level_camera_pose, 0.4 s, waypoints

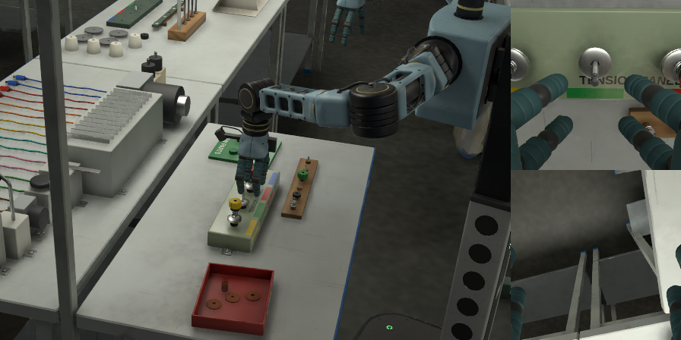R 303 696 2149, 0 100 0, -48 0 -88, 112, tips 19 -66 131, 19 66 131, -19 66 131, -19 -66 131. L 42 874 1562, 0 100 0, 23 0 97, 40, tips 18 28 131, 19 -28 131, -19 -26 131, -19 26 131. Base. Camera 981, 3 47 88, 100 -6 0
R576674787500600500452500412112t500500500i500500500m500500500r500500500 L510719640500600500523500597040t500500500i500500500m500500500r500500500 B500500500

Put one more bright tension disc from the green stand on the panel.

L510708653500600500523500597040t500501500m500499500r500501500
